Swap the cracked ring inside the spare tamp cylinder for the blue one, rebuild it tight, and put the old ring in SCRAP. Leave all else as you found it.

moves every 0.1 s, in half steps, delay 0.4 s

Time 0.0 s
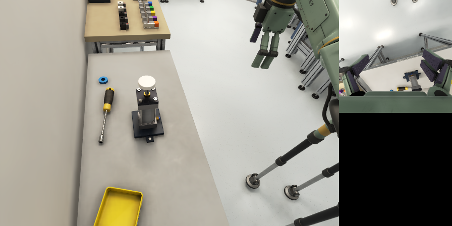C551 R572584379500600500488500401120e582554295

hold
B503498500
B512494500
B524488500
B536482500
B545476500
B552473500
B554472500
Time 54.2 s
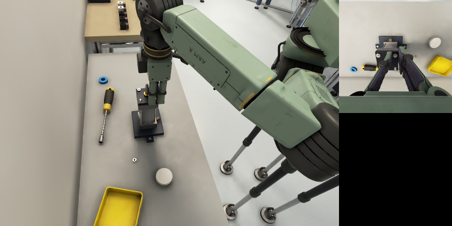C551 R498603348500600500519500402014e563561289

R499500497500400500497e505490503
R499500497500398500500e500500500
R501500498500400500500e502498501
R501500498500400500500e501502498
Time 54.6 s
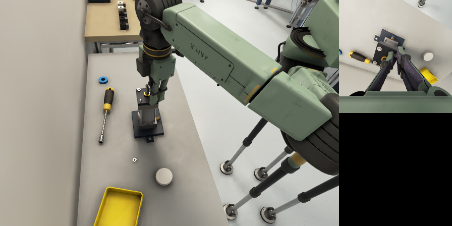C551 R497603349500600500564500423007e565555290

R502500496500398500500e499498502
R502500496501414498509e500500500
R503500499500490500500
R503500499500572500500
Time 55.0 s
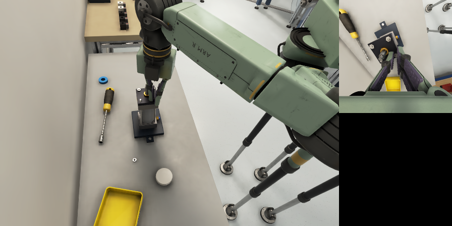C551 R497603348500600500599500488007e566554290

R502500501500612500500
R499500502500620500500
R499500502499620502500e488516501
R500502500497618501500e501492503
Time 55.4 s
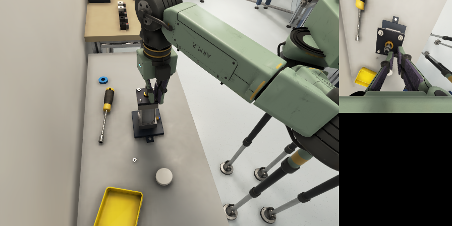C551 R498603348500600500596500528015e565557289

R500500500498618499500e499496502
R500500500500618500500e500500500
R497500501500616500500e498502499
R499500502500610500491e496504500
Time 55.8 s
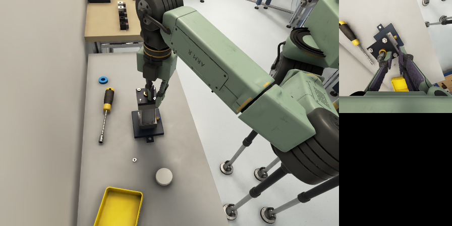C551 R498603348500600500582501442016e563562288

R501500503500572500500
R501500503500518500500
R499500502500458500500e509476505
R498500499500406500500
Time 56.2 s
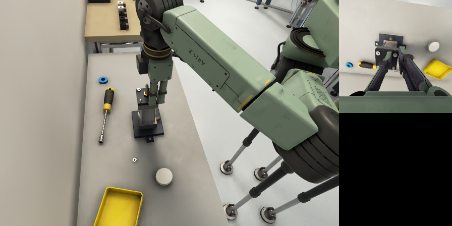C551 R498603348500600500519500402016e562562288

R498500499500386500500
R498500499500380500500
R499500497500380500500e509480505
R499500497500380500500e500500500
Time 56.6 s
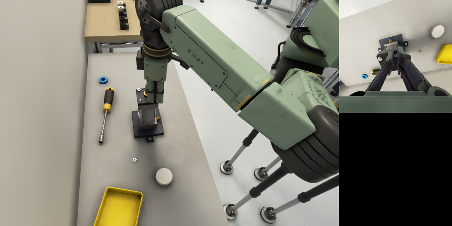C551 R498603349500600500502500400007e563561289

R499500497501382498500e500502500
R501500498500380500500e498506499
R502500496500380500500e499506497
R502500496500400500508e499506497
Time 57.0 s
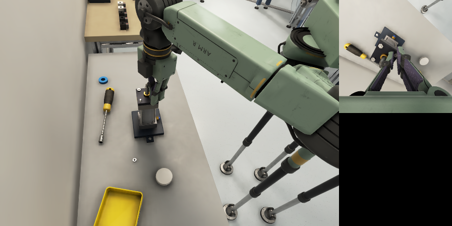C551 R497603349500600500584500446007e566554290

R503500499500482500500
R503500499500566500500
R502500501500610500500
R500500500498618499500e486526497
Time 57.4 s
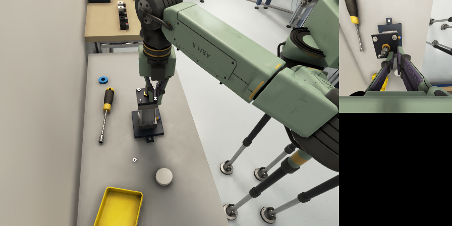C551 R497603348500600500595500530007e566555290

R500500500498618499500e493508501
R500500500500618500500e497502501
R497500501500618500500e498504499
R497500501499616502500e502494501
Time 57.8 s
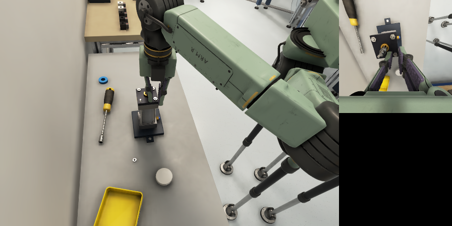C551 R498603348500600501599500484015e563562288

R499500502500618500500e498504499
R501500503500610500492e502494501
R499502502500572500500e505486503
R501500503500520500500
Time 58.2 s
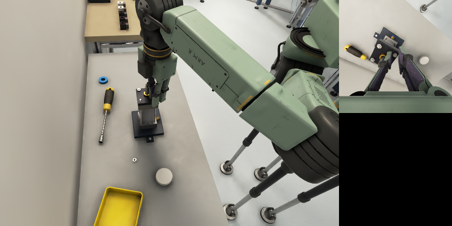C551 R498603348500600500550500413015e562562288

R500500500500456500500
R498500499500406500500
R498500499500384500500
R498500499500380500497e511476506
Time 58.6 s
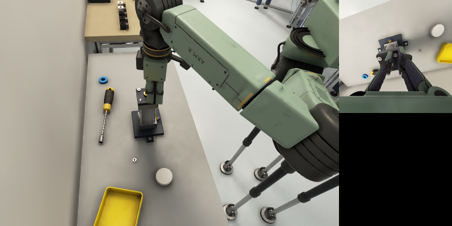C551 R498603349500600500489500401009e563561289

R499500497500380500500e504494502
R499498497500380500500e503498499
R499498497500382500500e498502499
R501498498500382500500e502496501
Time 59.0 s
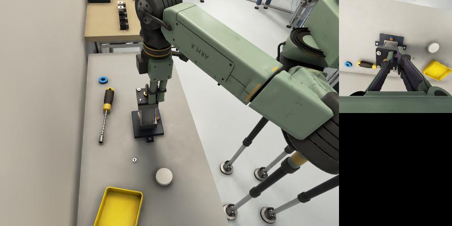C551 R498603349500600500553500415007e566554290

R502498496500382500500e503500499
R502498496500400500509
R504498497500480500500
R504498500500570500500
